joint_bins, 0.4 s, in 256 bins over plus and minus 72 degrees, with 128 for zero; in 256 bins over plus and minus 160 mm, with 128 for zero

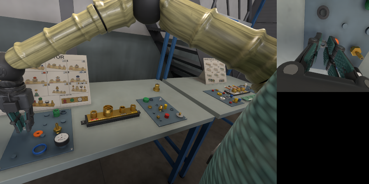R joints 112 -15 51 73 -50 -57 86, 718 328 943, 0 1 -100, -31 -95 -1, 15. Torso joints 700. Camera 181 255 1334, 66 -60 -45, -61 -78 14

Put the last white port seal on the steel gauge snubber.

138 144 126 152 125 135 130 20 130
